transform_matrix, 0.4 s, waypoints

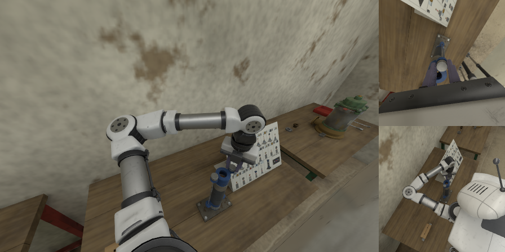R 432 -317 312, 0 0 -100, -83 -56 0, 25. Base. Camera 248 -38 736, 71 -35 -61, -44 -90 0
matrix: 0.561 -0.828 0.001 0.432 -0.828 -0.561 0.003 -0.317 -0.002 -0.003 -1.000 0.312; gripper: 0.025
base: 0.000 0.000 0.000

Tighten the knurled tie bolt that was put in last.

matrix: -0.311 -0.950 -0.003 0.431 -0.950 0.311 0.006 -0.316 -0.004 0.005 -1.000 0.311; gripper: 0.000
